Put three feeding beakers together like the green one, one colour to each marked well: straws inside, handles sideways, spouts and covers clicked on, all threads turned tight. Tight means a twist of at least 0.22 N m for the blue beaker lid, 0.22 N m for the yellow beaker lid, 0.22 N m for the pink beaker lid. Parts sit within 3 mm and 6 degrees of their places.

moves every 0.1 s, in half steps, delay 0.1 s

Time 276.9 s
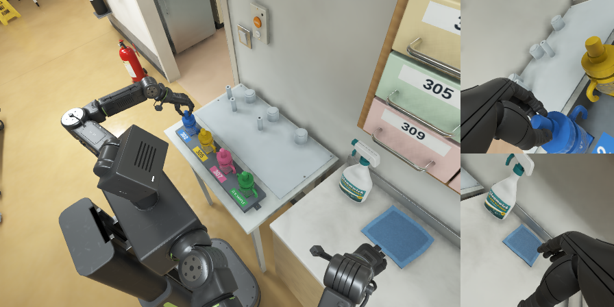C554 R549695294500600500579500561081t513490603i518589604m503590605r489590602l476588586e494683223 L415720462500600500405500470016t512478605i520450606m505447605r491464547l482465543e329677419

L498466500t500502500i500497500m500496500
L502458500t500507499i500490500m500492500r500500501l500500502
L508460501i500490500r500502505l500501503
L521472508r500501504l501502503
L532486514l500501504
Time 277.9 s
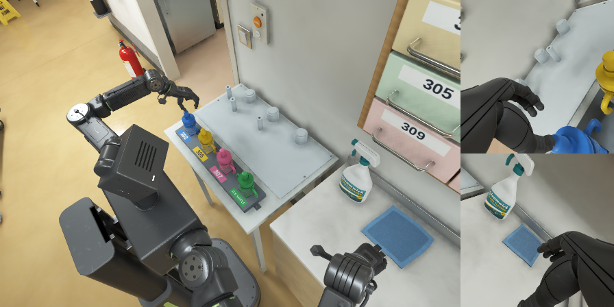C554 R549695294500600500579500561081t513490603i518589604m503590605r489590602l476588586e494683223 L421715465500600500405500470035t513485604i520437605m505437605r492466553l482467549e334677424

L498532500
L498530502t499499501r500500501
L497530504t501498501
Lt502498502r500501501
hold
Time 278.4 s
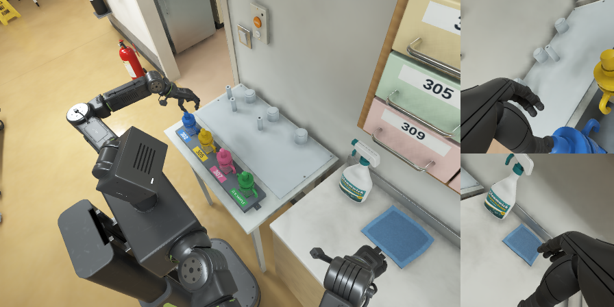C554 R549695293500600501579499561081t513490603i518589604m503590605r489590602l476588586e494683223 L421716464499600500405499470035t511485603i520437605m505437605r492466555l482467550e334676424

Lt503498502
hold
L499522506t504506501i500493500m501493500
L499510506t504514501i500487500m501487500
L503478507t505517501
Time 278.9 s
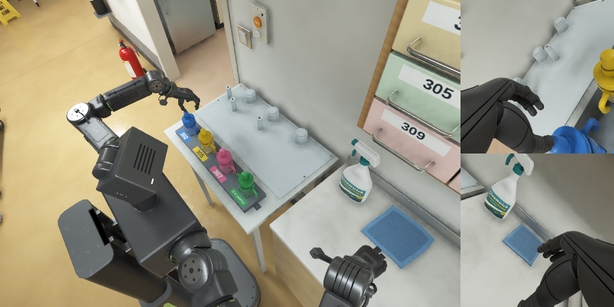C554 R549695293500600501579499561081t513490603i518589604m503590605r489590602l476588586e494683223 L421716464498600500405498470039t511485604i520434605m505434605r492466555l482467550e334677424

L507432509t504517500m500493500
L523402520t502511499
L549396537t498500499
L563422545t497496500
L561456545t497495500
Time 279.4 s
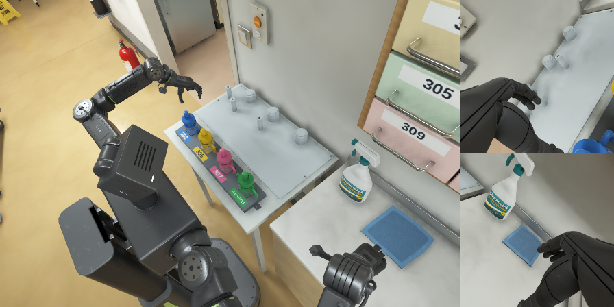C554 R549694294500600500579500561081t513490603i518589604m503590605r489590602l476588586e494683223 L426702469500600500405500470064t515501605i520425605m505425605r492466555l482467550e338676428

L541482531
L520494516
hold
hold
hold
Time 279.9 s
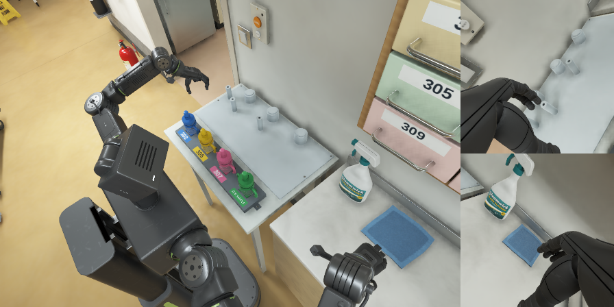C554 R549694294500600500579500561081t513490603i518589604m503590605r489590602l476588586e494683223 L433698474500600500405500470060t512497605i520425605m505424605r492466555l482467550e347676436

hold
hold
hold
hold
hold
hold
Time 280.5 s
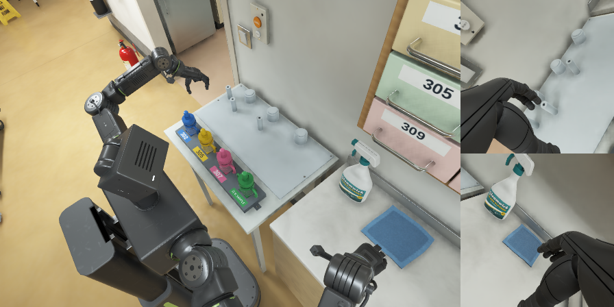C554 R549695294500600500579500561081t513490603i518589604m503590605r489590602l476588586e494683223 L433698474500600500405500470060t512497605i520425605m505424605r492466555l482467550e347676436

hold
hold
hold
hold
hold
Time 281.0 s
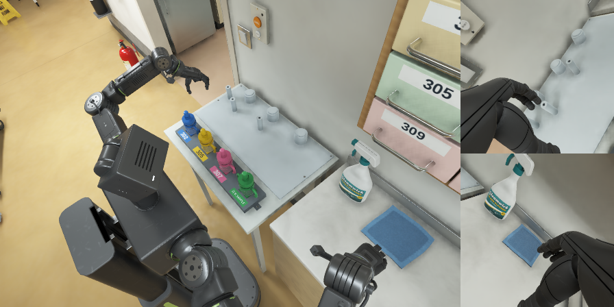C554 R549695294500600500579500561081t513490603i518589604m503590605r489590602l476588586e494683223 L433698474500600500405500470060t512497605i520425605m505424605r492466555l482467550e347676436

hold
hold
hold
hold
hold
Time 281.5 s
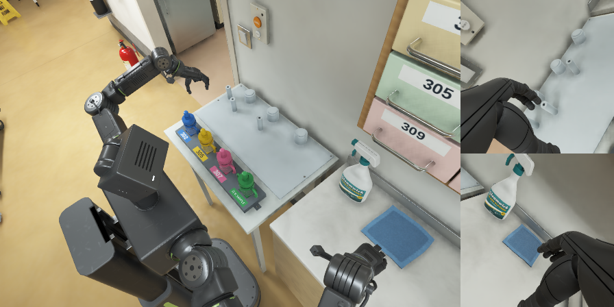C554 R549695294500600500579500561081t513490603i518589604m503590605r489590602l476588586e494683223 L433698474500600500405500470060t512497605i520425605m505424605r492466555l482467550e347676436

done
